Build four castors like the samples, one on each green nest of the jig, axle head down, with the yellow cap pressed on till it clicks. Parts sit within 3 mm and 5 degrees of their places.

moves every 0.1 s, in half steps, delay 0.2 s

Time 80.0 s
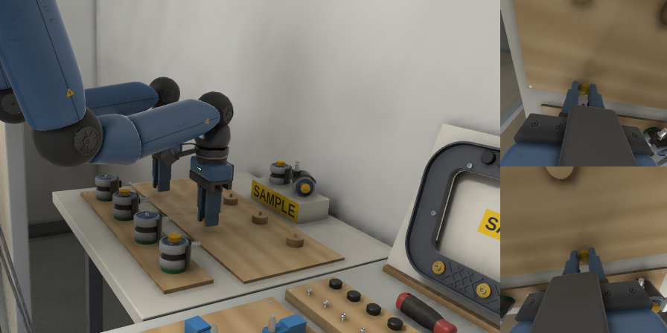C515 R484594496500600500552500415021e433542433 L451594546500600500552500415021e379544512

R412470451 L407470469
R409488449 L403488468
R422498456 L414498471
R439500466 L436500478
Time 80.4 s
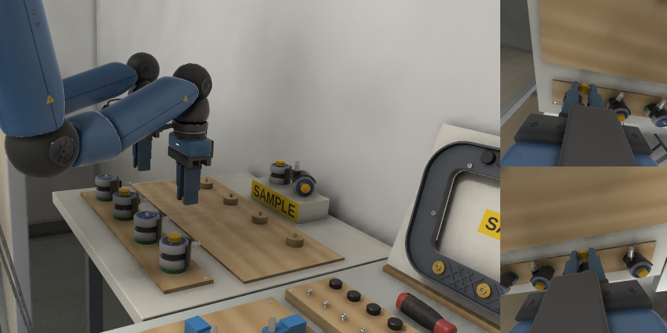C515 R468584487500600500552500415021e423545421 L435584540500600500552500415021e363546505

R460502478 L459502486
R477502486 L477502492
L488500497
R496500500
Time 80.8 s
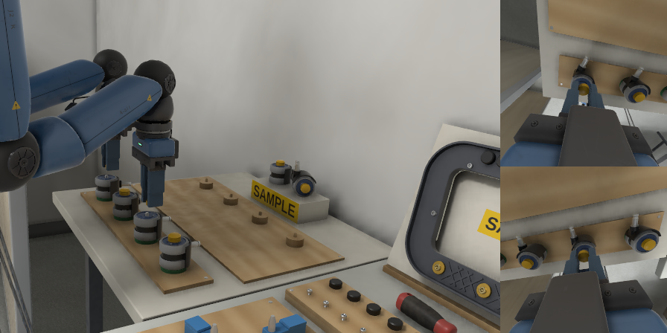C515 R456584481500600500552500415021e417546413 L422584536500600500552500415021e353546500

L500500500
R500500500
hold
hold
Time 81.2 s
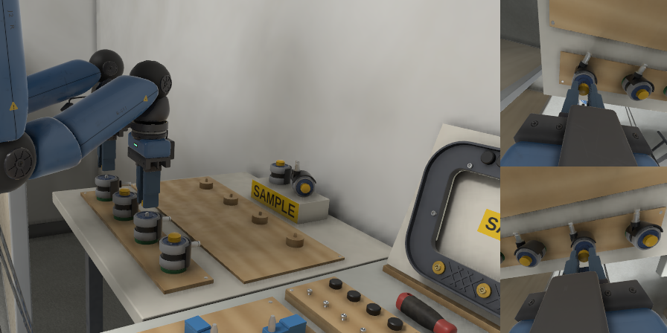C515 R456584480500600500552500415021e417546413 L421584536500600500552500415021e353545500

hold
R500508498 L500508500
R500516498 L500516500
R500520498 L498520500
R500518500 L500520500
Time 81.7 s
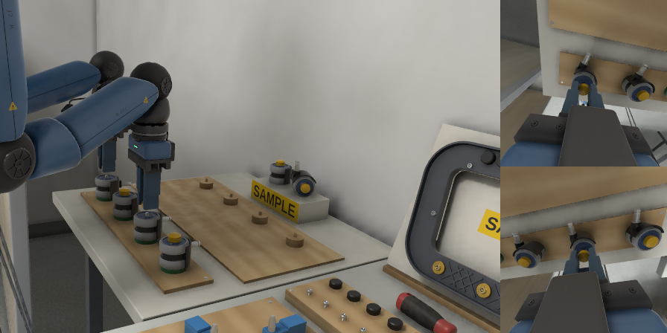C515 R456586480500600500552500415021e417546413 L421586536500600500552500415021e353545500

R498518500 L500518500
R498520500 L500518500
R500522500 L498524500
R500528500 L498528500
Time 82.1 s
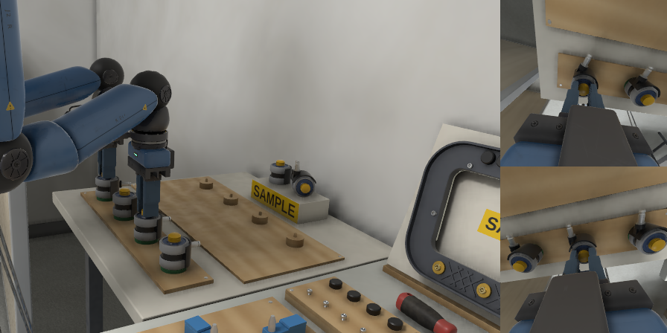C515 R456589480500600501552500415021e417546412 L421589536500600500552500415021e352545500

L500528502
hold
hold
hold
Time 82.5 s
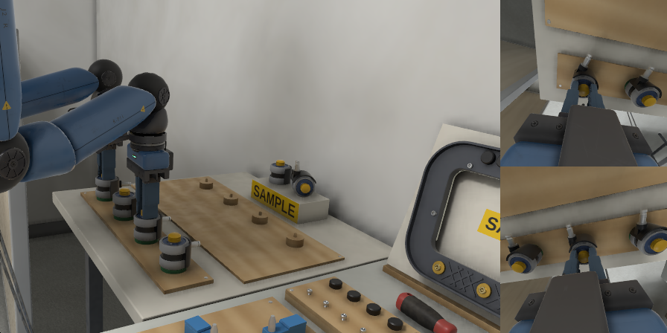C515 R455590480501600501552500415021e417546412 L421590536501600500552500415021e352545500

hold
R500514500 L500514502
R500506498 L500506500
R500500500 L500500500
R500496500 L500496500
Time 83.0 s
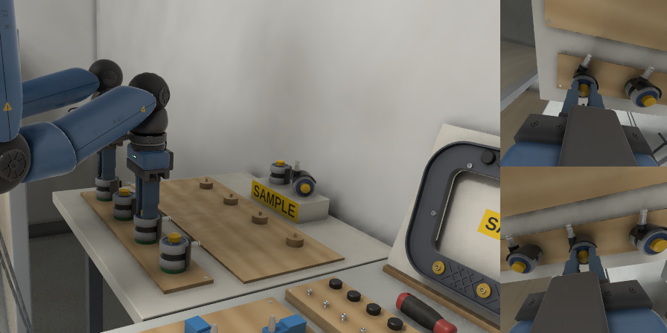C515 R455590480500600501552500415021e417546412 L421590536500600500552500415021e352546500

hold
R498496498
hold
hold
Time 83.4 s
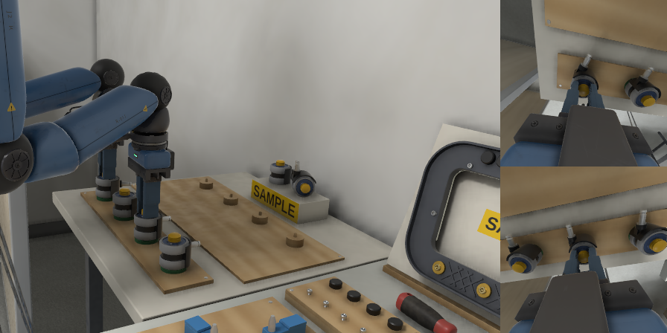C515 R455589480500600500552500415021e417546412 L422589536500600500552500415021e352546500

hold
hold
hold
R500500500 L498498500500492500500
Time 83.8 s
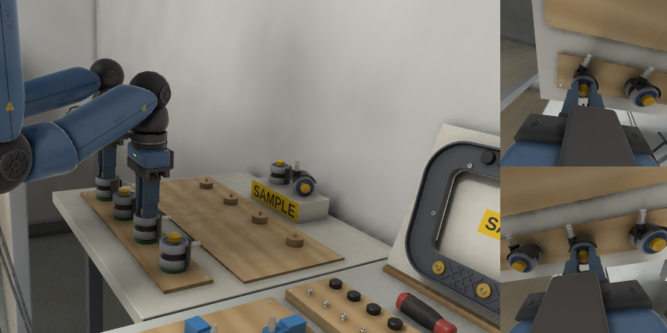C515 R455589480500600500552500415021e417546412 L422589536500600500552500415021e352545500

L498498500500484500500
L500500500500482500500
L500500500500484500500
R500502500 L500500500500482500500
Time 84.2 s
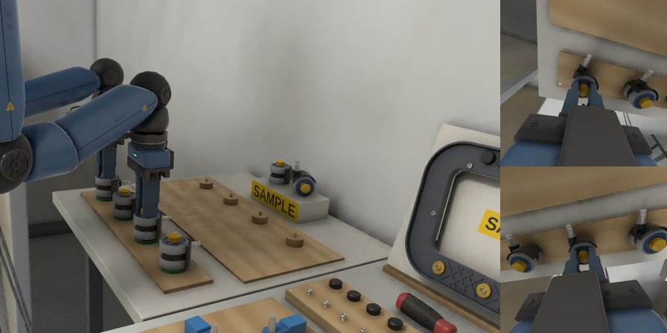C515 R455589480500600500552500415021e417546412 L421589536500600500560500420021e352545500

L500498500500478500500
L500498498500474500500
L500500498500472500500
L500502500500482500500
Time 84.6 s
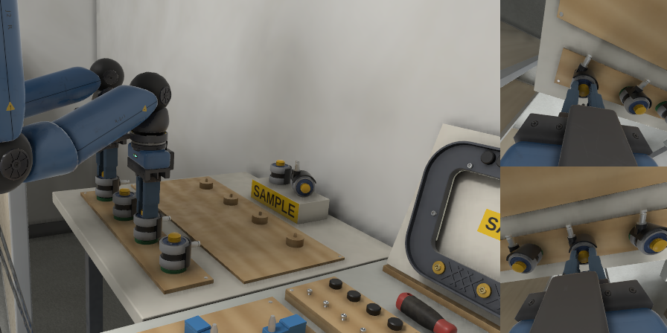C515 R455589480500600500552500415021e417546412 L421589536500600500572500431021e352545500

R500500500500500500511 L500504500500494498511
hold
L498500500
hold
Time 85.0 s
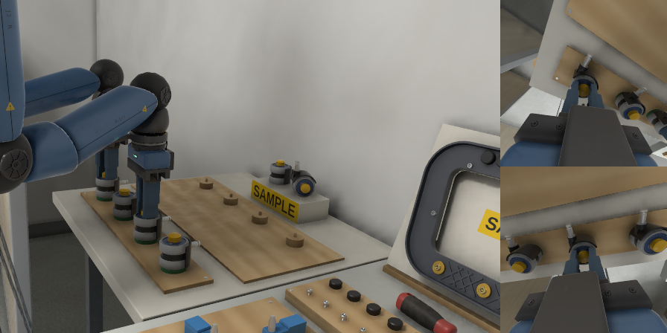C515 R455589480500600500552500415021e417546412 L422590536500600500578500437021e352545499

hold
hold
hold
R500494498 L500490500
R498488498 L500480500
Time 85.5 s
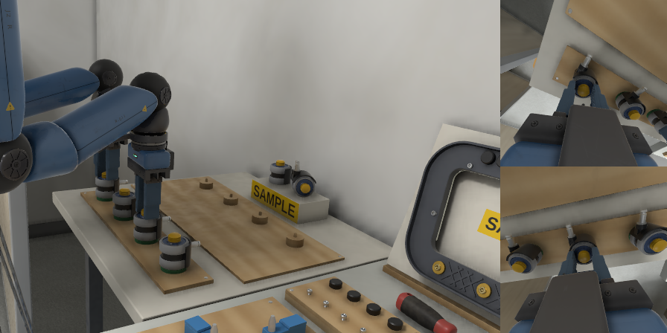C515 R455589480500600500552500415032e417546412 L421590536500600500578499437032e352545499

R498476500500500498500 L500468500502506498500
R498462500500500496540 L498458500506512497540
R500450500505500490540 L498458498509520495540
R498444498510500485540 L498460498509526491540
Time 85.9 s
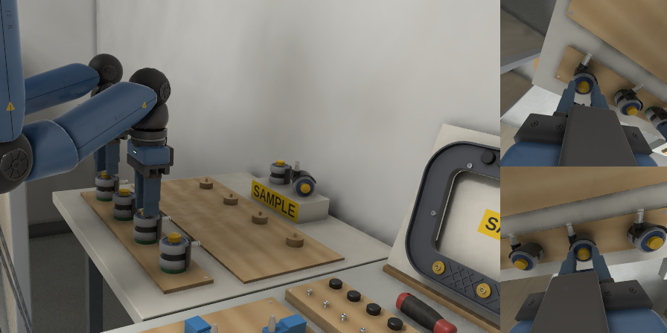C515 R455585480501600500552500415032e417546412 L421584536501600501576500434032e352545499

R496448498510500485540 L498458500509528489540
R498456498509500487530 L498460500509528489540
R498470500507500491500 L498468498507524491500
R500484500503500494500 L498476498505518492500
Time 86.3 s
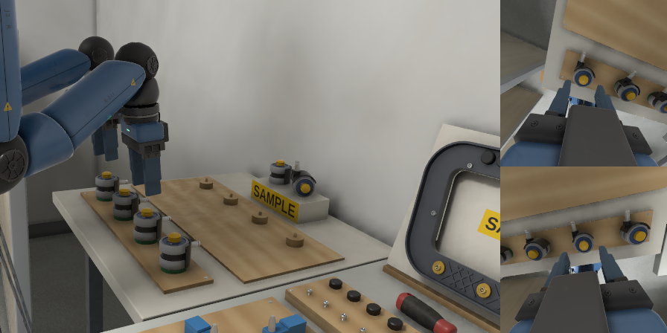C515 R455574480511599507552500415071e415546409 L421575536509599507562500421062e348545498

R500492500 L500488500504510496500
R500498500
L500500500
hold
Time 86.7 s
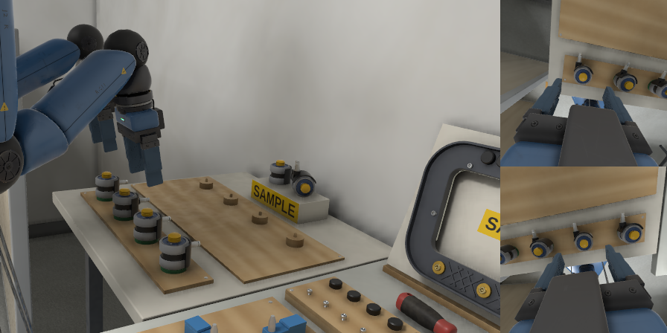C515 R455570480515599509552500415080e415546409 L421571535515598510552501415080e346544497

hold
R502500496 L507504491498500502460
R507500491 L514508477498502504460
R512500481 L528516459495504506460
R517500472 L540524442493506509500
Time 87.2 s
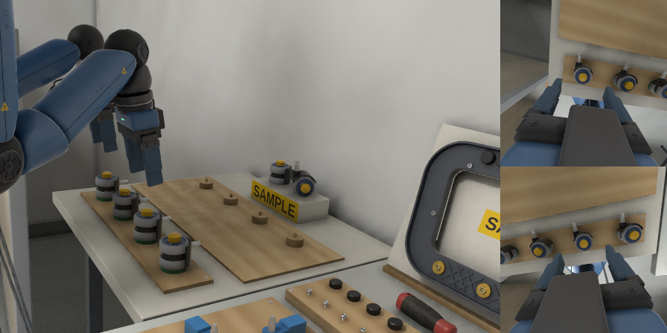C515 R455571479515599509552500415080e415546408 L422571534514599509552500415080e347545498

R522500464 L549530427493506511464
R526500458 L552532419493508513500
R524500460 L550530423493508513500
R519500468 L543528434493506509500
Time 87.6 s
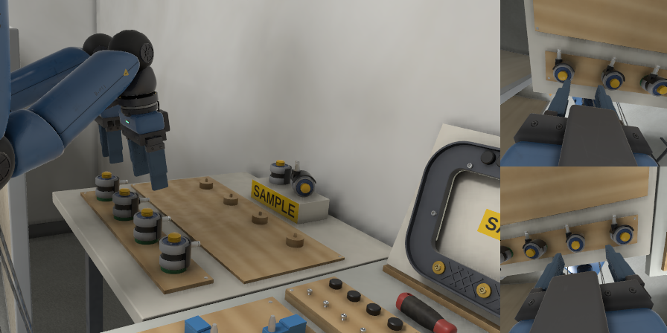C515 R459571472514599509552500415080e412546405 L431577520506600504548501412040e355546503

R512498479 L526526458493504505500
R507498489 L512524483
R503500494 L502514496
hold
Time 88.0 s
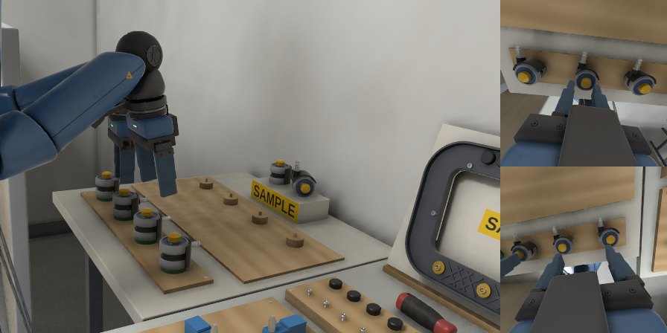C515 R463571466514599509552500415080e410545403 L438583508500600500544500410034e362546504

hold
hold
hold
L500508500
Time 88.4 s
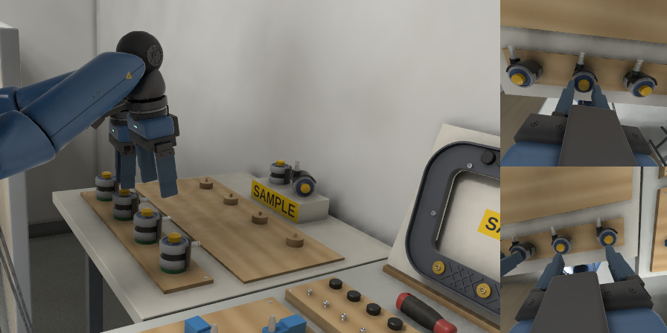C515 R463571466515599509552500415080e410545403 L438584508500600500544500410034e361546504

L498518498
L496522498
L498518500
hold
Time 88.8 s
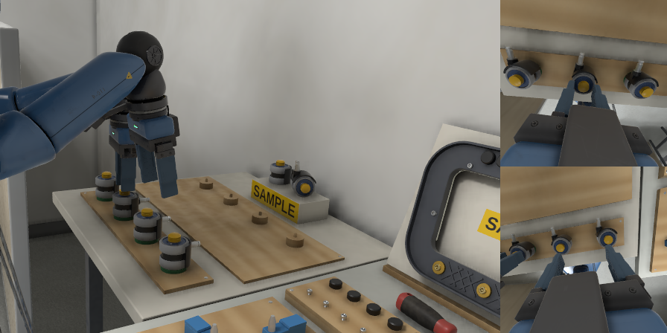C515 R463571466515599509552500415080e410545403 L438587508500600500544500410034e360546504

L500502500
L500500500500500500465
hold
hold
hold
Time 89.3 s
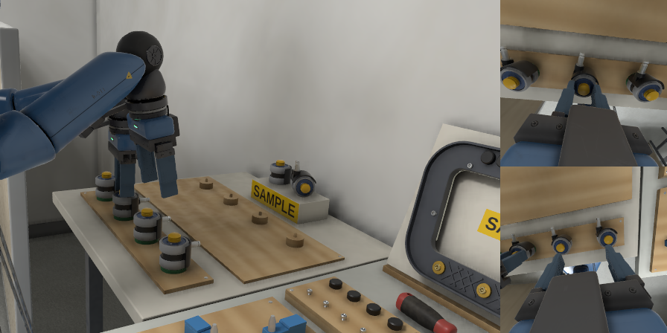C515 R463571466515599509552500415080e410545403 L438589508500600500544500410034e360546504

hold
hold
hold
L500498500
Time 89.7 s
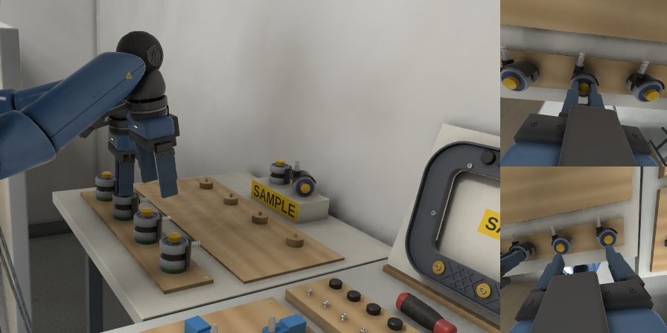C515 R463571466515599509552500415080e410545403 L438589508500600500544500410020e360546504

L500496500
L502496500500494500500
L502498498500490500500
L500498498500488500500
L500498500500488500500
